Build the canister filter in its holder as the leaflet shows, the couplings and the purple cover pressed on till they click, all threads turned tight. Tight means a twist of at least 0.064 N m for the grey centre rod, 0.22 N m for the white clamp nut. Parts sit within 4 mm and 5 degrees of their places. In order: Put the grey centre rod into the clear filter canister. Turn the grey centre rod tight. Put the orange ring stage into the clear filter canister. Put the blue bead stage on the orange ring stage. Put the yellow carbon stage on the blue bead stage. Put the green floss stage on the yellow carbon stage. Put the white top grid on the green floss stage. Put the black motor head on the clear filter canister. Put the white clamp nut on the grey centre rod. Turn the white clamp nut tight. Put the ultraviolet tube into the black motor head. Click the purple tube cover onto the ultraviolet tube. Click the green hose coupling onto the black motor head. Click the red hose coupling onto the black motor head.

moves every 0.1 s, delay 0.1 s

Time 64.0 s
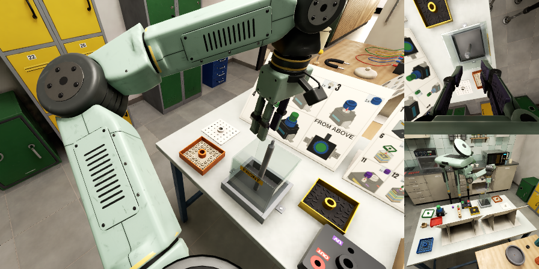C543 R537575334499600502414500449040e454541313 E500544

R471517524499467499505
R470520525499468499500
R471521524500469500500
R473522522500470505500
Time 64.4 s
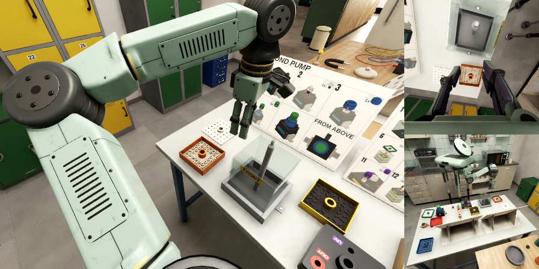C543 R524584345500600500451500413047e445542307 E500544

R473522521500470510500
R476522520500471513500
R476522519500472514500e511501510
R476524518500471515500e513506514
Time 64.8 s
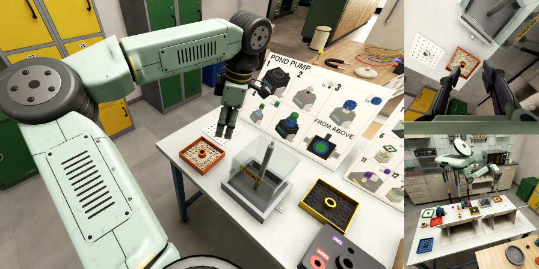C543 R515592353486599497487495401047e446540307 E500544

R478525518500472515500e514505514
R479525516500471515500
R482525514500471514500
R483527512499472513500
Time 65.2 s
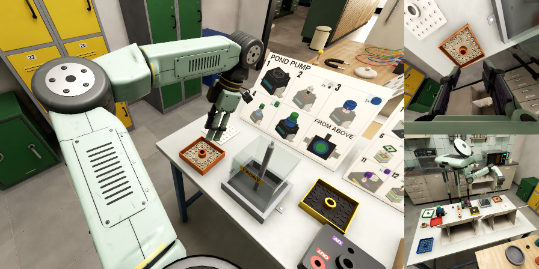C543 R506602359469594487529496404047e452542312 E500544

R486529511498473511500
R490534508497473509500e515512514
R493536505497474506500
R497529502499484503500
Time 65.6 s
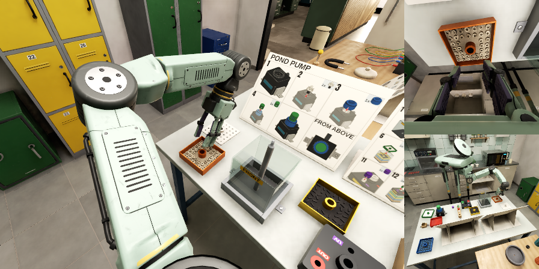C543 R501615363464588470564499423047e458546318 E500544

R499521501500494501500
R500511500
R500506500
hold
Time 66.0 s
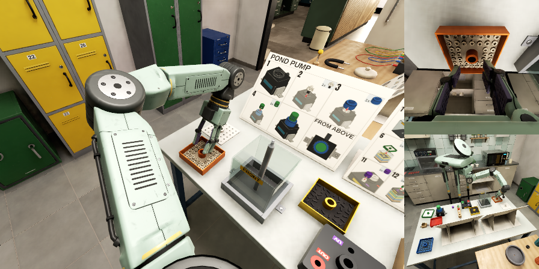C543 R500623364466587465571500430047e460551321 E500544

hold
hold
R500501500
R500504499
R500506499
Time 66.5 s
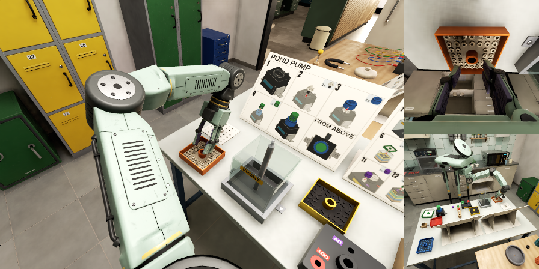C543 R500624364466588466571500430047e459551321 E500544

R500506499
R500506499
R500506499
R500506499
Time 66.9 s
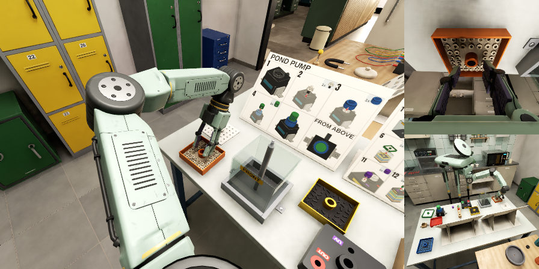C543 R500626363466588466571500430047e459552321 E500544

R500506500
R500506500
R500506500
R500505500
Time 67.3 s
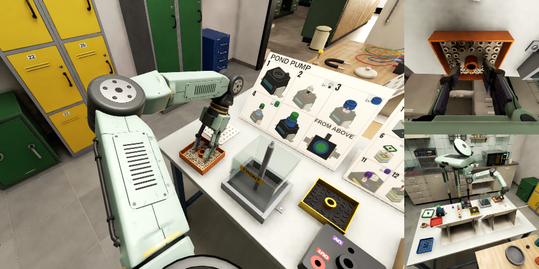C543 R500628363466587466571500430047e459553322 E500544

R500503500
hold
hold
R500500500500500500460
R500500500500500500460
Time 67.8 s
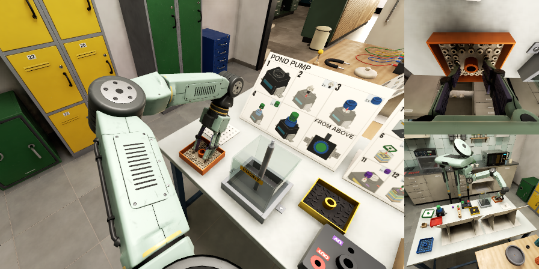C543 R500629363466587466571500430047e459554322 E500544

R500500500500500500460
R500500500500500500460
hold
hold
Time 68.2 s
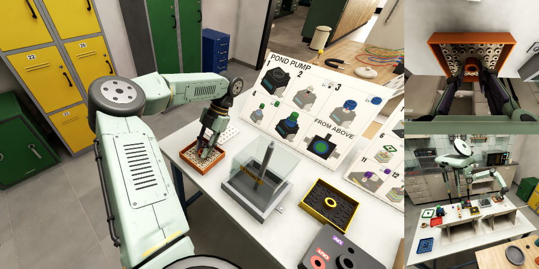C543 R500629363466587466571500430030e459554322 E500544

hold
hold
hold
hold
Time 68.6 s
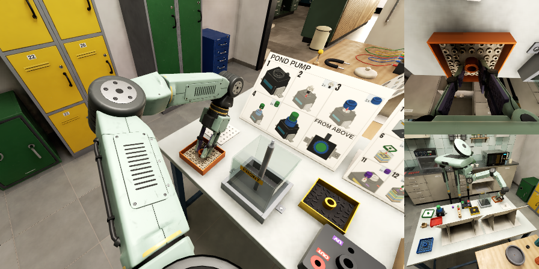C543 R500629363466587466571500430029e459554322 E500544

R500491500
R500480500500499500500
R501466499500493500500
R503455498500486500500
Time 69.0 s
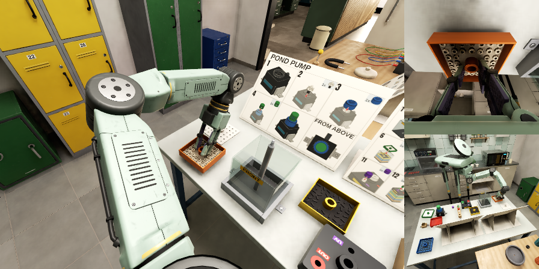C543 R500622363467588465573500432029e459551321 E500544

R507446495500480500500
R511440491500476500500
R516438487499472500500
R520439484499469500500
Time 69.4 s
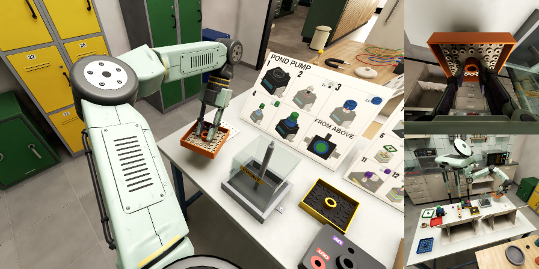C543 R503602360478588457589500455029e459543318 E500544

R523443481499470500500e499478486
R526444479500470500500e494486488
R529447477499469500500e490497492
R531451476499468500500e489500493
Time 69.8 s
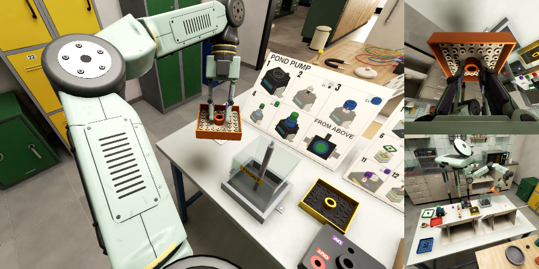C543 R513579353498588452600500496029e459534312 E500544

R533460474499471500500e489503495
R537467471499473500500e489506497
R542479467499473499500e488511499
R543492466499473499500e487517501
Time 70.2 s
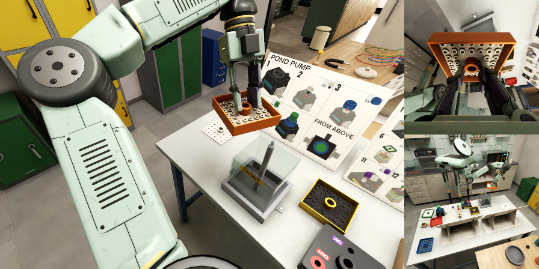C543 R527563341517588456593500537029e454535310 E500544

R538505470499475499500e487517501
R529514477500479499500e487517501
R517518487500486499500e489520504
R507517496500494499500e493518505
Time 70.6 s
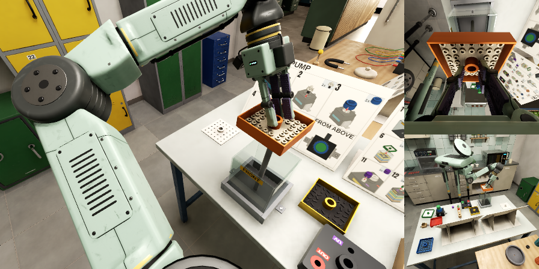C543 R541565330531588464576500565029e449541309 E500544

R501512501
R500508501
R500502500500500500500
hold
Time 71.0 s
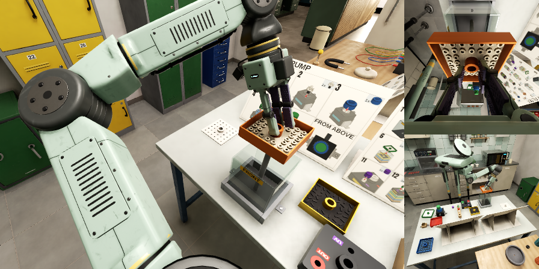C543 R542570330533587464574500567029e447546311 E500544

R500500500
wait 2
R500504500
R500509499
R500514499
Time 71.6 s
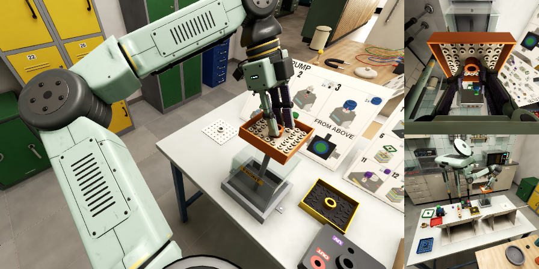C543 R542571330532587464574500567029e447546311 E500544

R500517500
R500520501
R500521500
R500524500
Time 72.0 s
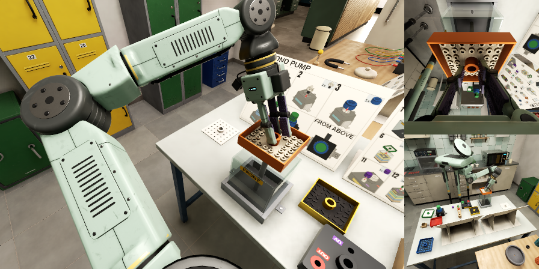C543 R542578329532587464574500567029e446549311 E500544

R500525500
R499521500
R499517500
R500513500
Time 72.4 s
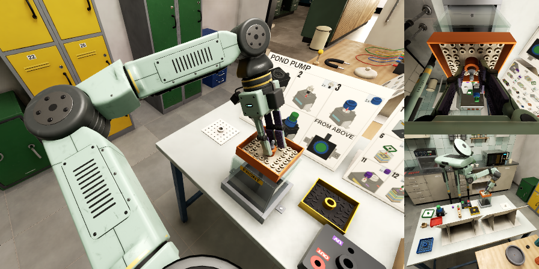C543 R542588329533587464574500567029e444553311 E500544

R500511500
R500506500
R500502500
hold
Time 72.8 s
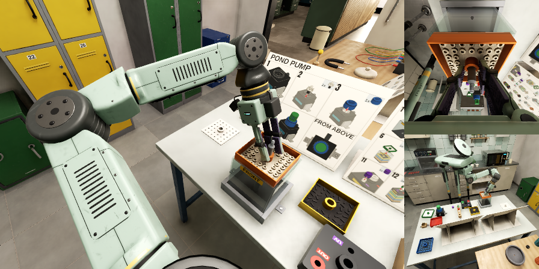C543 R542592329532587464574500567029e443555312 E500544

hold
R500506500
R499514500
R499523500
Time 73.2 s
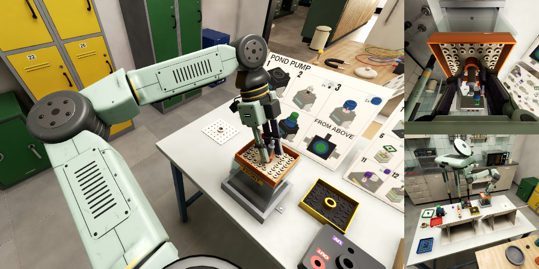C543 R542595329532587464574500567029e443557312 E500544

R500528501e498516503
R500531500
R500530500
R499525500
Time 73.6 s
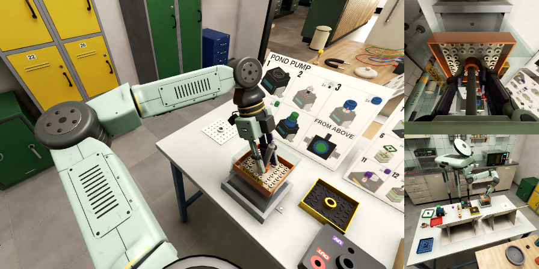C543 R542608329532587464574500567029e441563313 E500544

R499519500
R500514501
R500510500
hold
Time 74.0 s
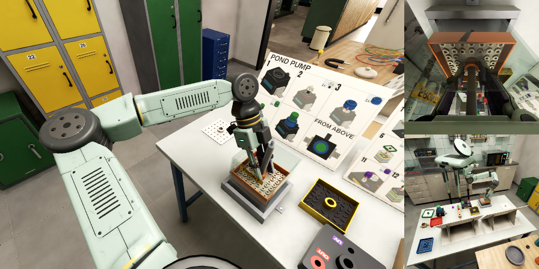C543 R542614329533587464574500567029e441565313 E500544

hold
R500499500
hold
R500500500500500500512
hold
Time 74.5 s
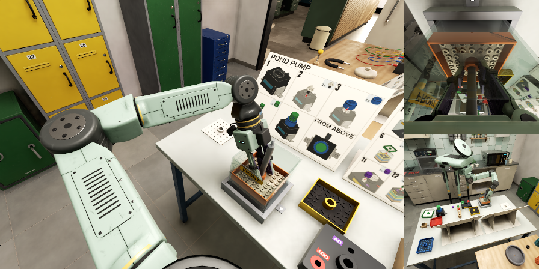C543 R542615329532587464574500567029e441566313 E500544

hold
hold
hold
hold
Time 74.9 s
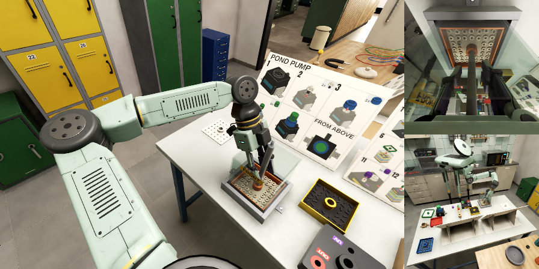C543 R542615329533587464574500567041e441566313 E500544

R497493503
R494484507
R490473511
R487466514
R486462515
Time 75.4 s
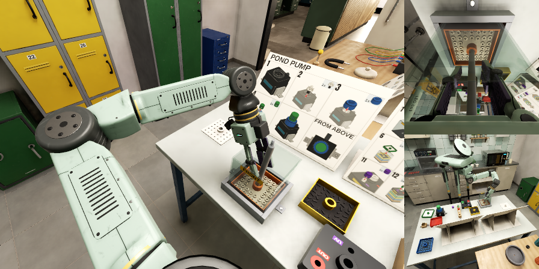C543 R540609332533587464574500567042e440563312 E500544

R486460516
R487458514e504486499
R490457511
R494458507
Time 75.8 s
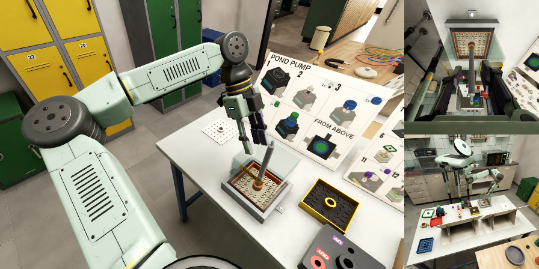C543 R534592338533587464574500567041e441557310 E500544

R498459503
R499469501
R500479500
R500490500
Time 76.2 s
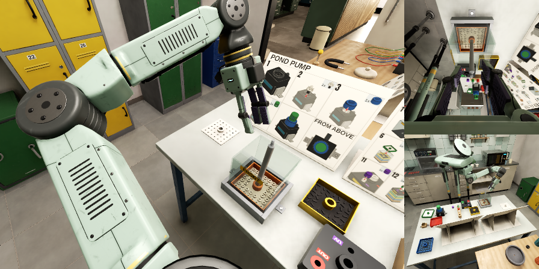C543 R533576340533588464574500567041e444550310 E500544

hold
hold
hold
B499499498
B497495494
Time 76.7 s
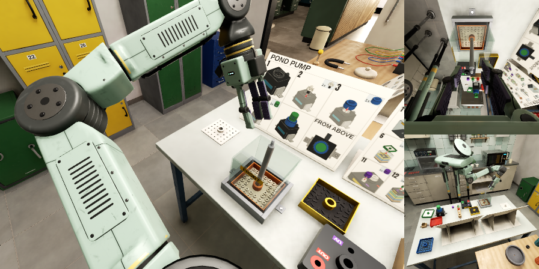C543 R533574340532587464574500567041e445548310 E500544

B493489487
B488482480
B484477473
B481472467
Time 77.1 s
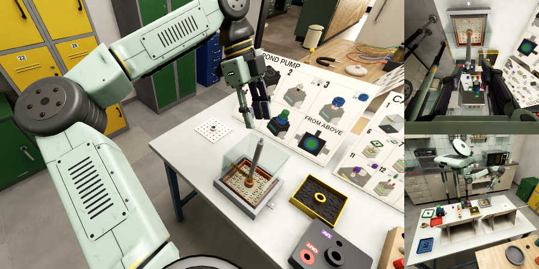C543 R533574340533587464574500567041e445548310 E500544

B477467461
B475464457
B473462454
B471459451
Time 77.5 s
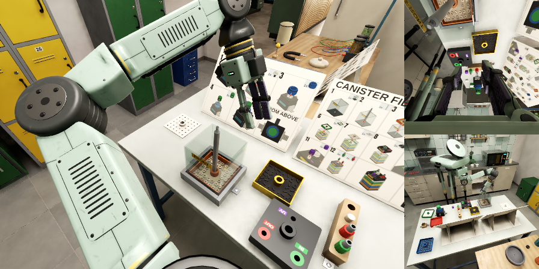C543 R533574340533587464574500567041e449548310 E500544

B470458450
B469457448
B469457448
B470459450
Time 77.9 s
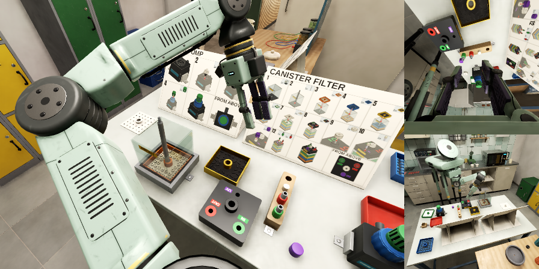C543 R533574340532587464574500567041e445548310 E500544

B472461452
B474464456
B476466459
B480471465
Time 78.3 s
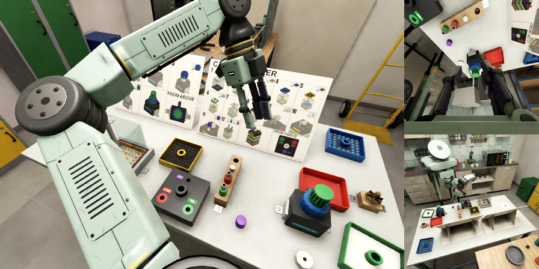C543 R533574340532587464574500567041e445548310 E500544

B483475471
B487481478
B491487484
B496493491
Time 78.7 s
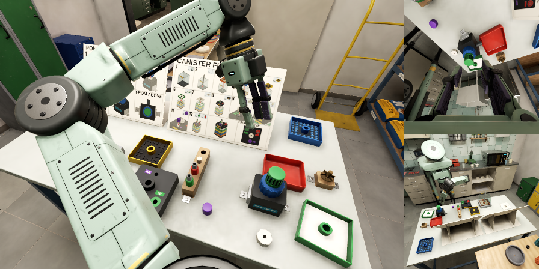C543 R533574340532588464574500567041e444548310 E500544

hold
hold
hold
hold
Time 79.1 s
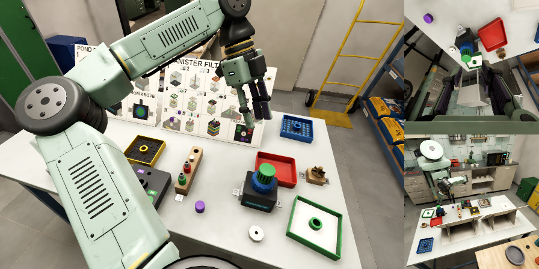C543 R533574340532587464574500567041e445548310 E500544

hold
hold
R505502504503508500500
R511504509505517499500
R516506514507525499500
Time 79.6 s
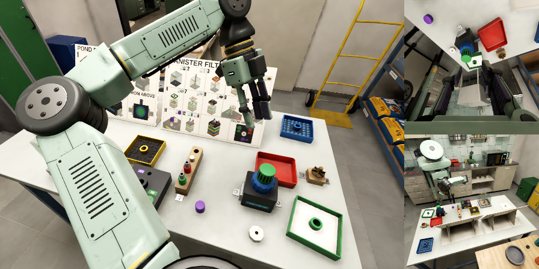C543 R534574341530588464579498561041e448549313 E500544

R518507516509529498503
R519508516510531498500
R518508516511531498500
R518508516511531499500e530497513
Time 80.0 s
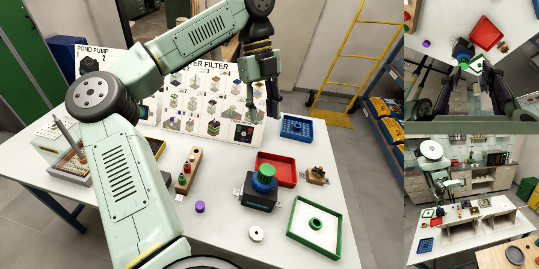C543 R541577347518592465597490524044e461551322 E500544

R518507516511531498500e528490509
R518507516511531498500
R518507516511531498500
R518508515510532498500
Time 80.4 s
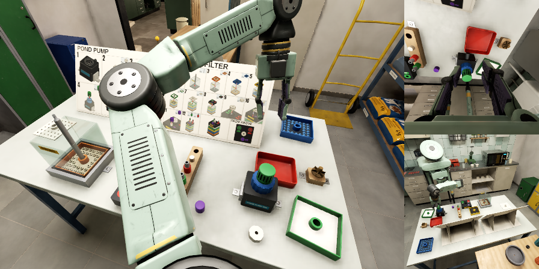C543 R547579353508596472598487485044e470549325 E500544

R517508515510531498503e520498505
R517507515511531498500e517496503
R516506515511531498500
R517507514511531498500
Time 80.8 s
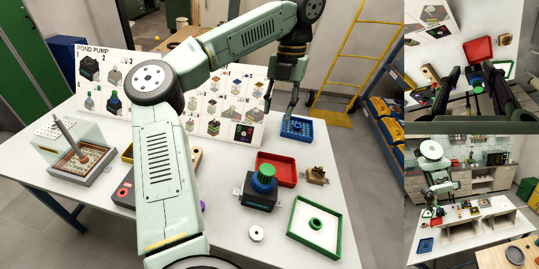C543 R555582360501599484581490442047e479549328 E500544

R516508515510531499500
R519509516509532501500
R521510518507531503500
R523511520506531505500
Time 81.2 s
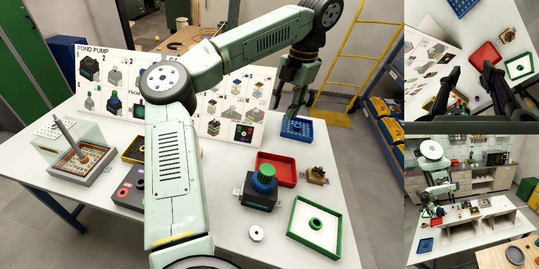C543 R562586366498600498548499412047e485550329 E500544

R524512521506532507500
R524512521505531508500
R524512520505531508500
R522512519505531508500
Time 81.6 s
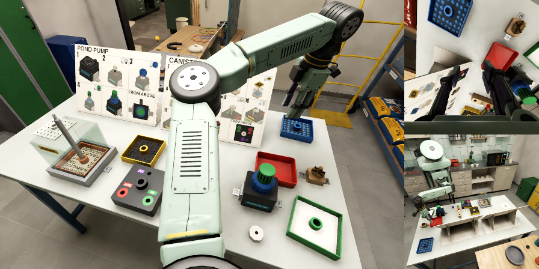C543 R571590374490599508504508400047e499552331 E500544

R522512519506532508500
R520512518506531508500
R520512517506531508500
R519512517505532508500
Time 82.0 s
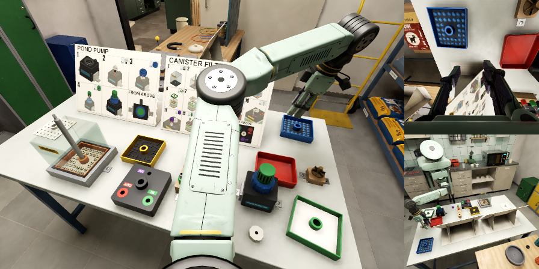C543 R580595382485597520460513409047e510553330 E500544

R517511516505531508500
R516512514505531508500
R516512513505532508500
R515513512505532508500
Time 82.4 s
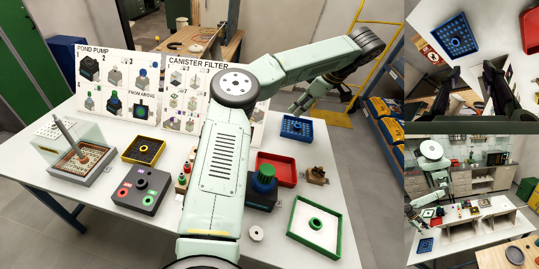C543 R588601389486593535420510441047e515555330 E500544

R514512512505532508500
R512512511505532508500
R512513510505532507500
R513518511504532505500
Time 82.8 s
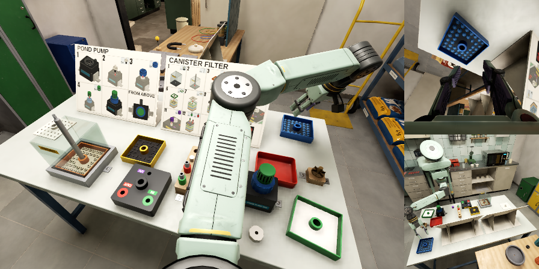C543 R594605393493589545403504477047e515556331 E500544

R514524512502531502500
R512528509500532500500
R508528506499530499500
R504523502500519499500
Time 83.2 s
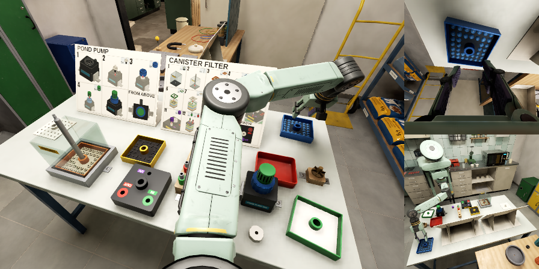C543 R599616397512588547404499527047e508564333 E500544

R501519501
R501512500
R499507500
hold
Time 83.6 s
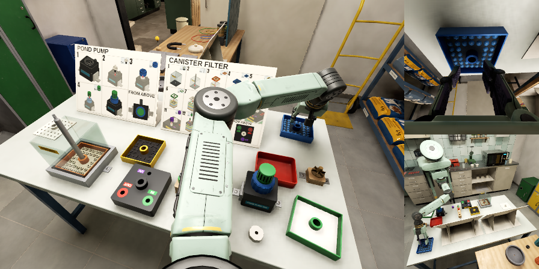C543 R600622398518587545408499538047e506567334 E500544

hold
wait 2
R500502501
R501504502
R501506503
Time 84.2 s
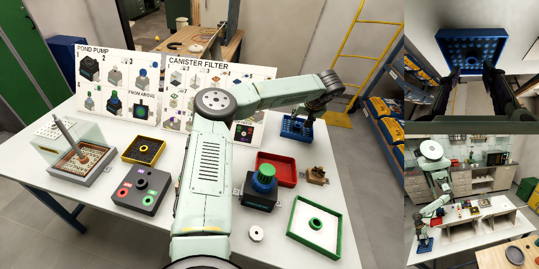C543 R600624398518587545408500538047e506568334 E500544

R500505502
R500506501
R500506501
R500506501
